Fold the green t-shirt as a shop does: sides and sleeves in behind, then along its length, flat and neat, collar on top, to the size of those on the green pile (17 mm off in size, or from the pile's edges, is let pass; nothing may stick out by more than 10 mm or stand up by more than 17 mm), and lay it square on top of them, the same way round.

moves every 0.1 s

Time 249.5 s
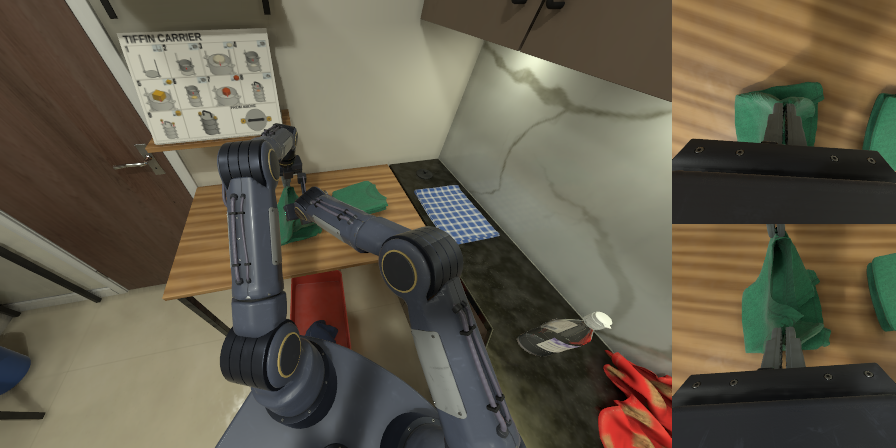C549 R468640384470575559592507538005e532570291 L452641423485597519592507538003e461561336 E529549

R486490492501500499500 L486489493
R486490493501500498500 L487490493501500499500
R487491493501500498500 L487491493501500498500
R487492493501500498500 L487492493501500498500
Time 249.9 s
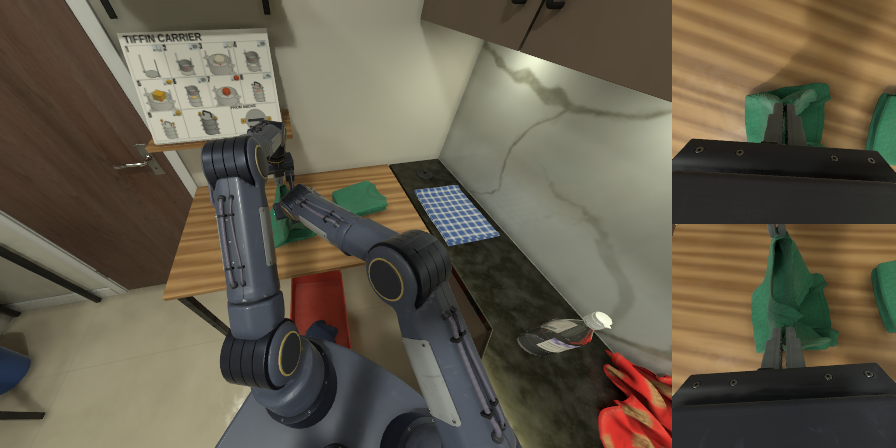C549 R462636382472575560592504538005e527570288 L446638421487597520592504538003e457558333 E529549

R488493493501500498500 L488493493501500498500
R489494493 L490494493
R490495494501500499500 L489494494501500498500
R491496494501500498500 L490495495
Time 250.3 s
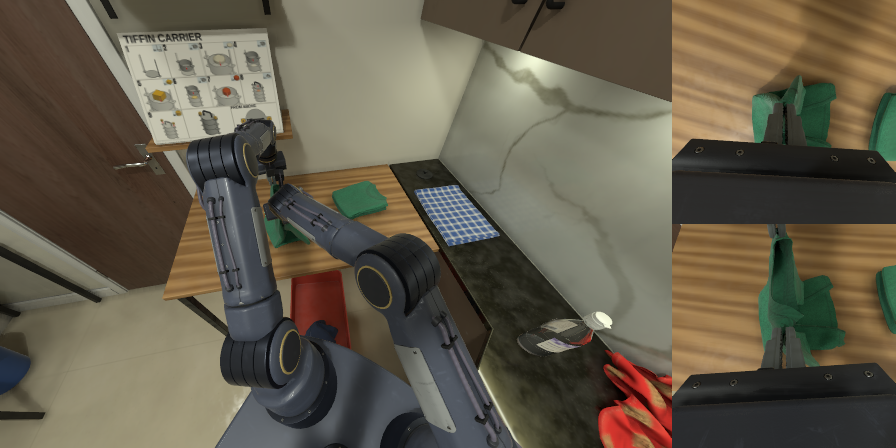C549 R457634380473575561592502538005e522570286 L441635418490597522593501538003e454556330 E529549

R492496495 L492495495
R495496496 L496497496500500499500
hold
hold
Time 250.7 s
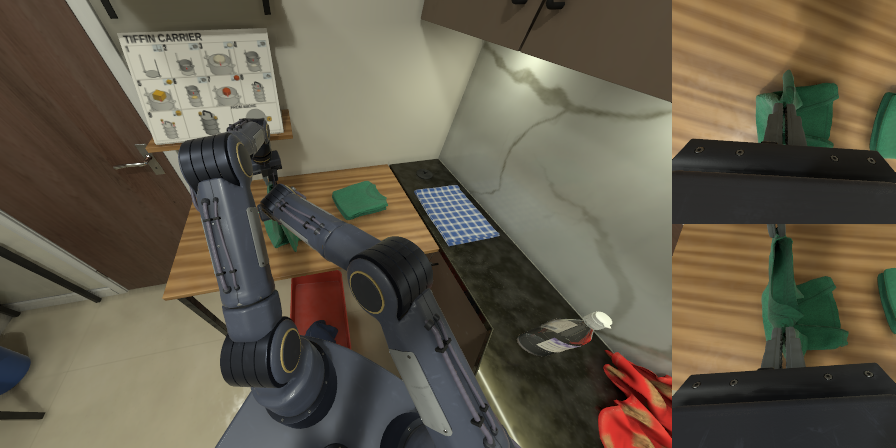C549 R455633379474575561592500538005e521570285 L439634417492597522593500538003e453555329 E529549

hold
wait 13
R501499499
R503499499 L503499499 B500500501
R505499499 L506499500 B500501503
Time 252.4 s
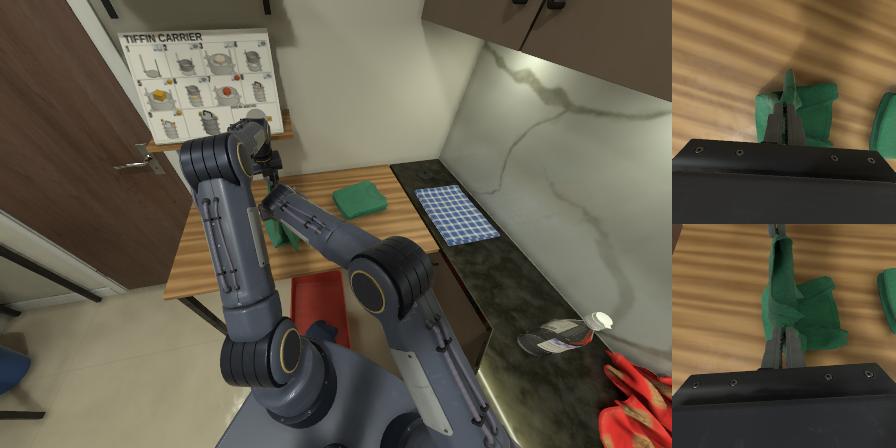C549 R456633379474575561592501538005e521570285 L440634418491597522593500538003e453555329 E529549

R508499500500501500500 L509498501500501500500 B499502505
R511499501500502500500 L512499501 B499503507
R514499500501502500500 L516499501500502500500 B499504509
R517499501501502500500 L520499502500503500500 B499505511
